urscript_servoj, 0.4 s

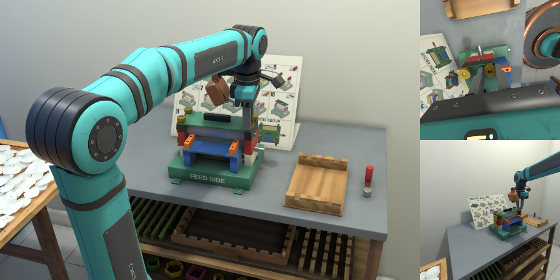R joints 33 -9 106 0 82 -107, 487 -277 182, 0 0 -100, -96 28 0, 24. Base. Camera -545 -185 737, 86 1 -50, -2 -100 -5
servoj([0.5753, -0.1486, 1.8518, -0.0039, 1.4345, -1.8618])
rq_move(198)
set_base([0.000, 0.000, 0.0000])

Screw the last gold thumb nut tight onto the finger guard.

servoj([0.5747, -0.1454, 1.8531, -0.0054, 1.4310, -0.9529])
rq_move(224)
set_base([0.000, 0.000, 0.0001])
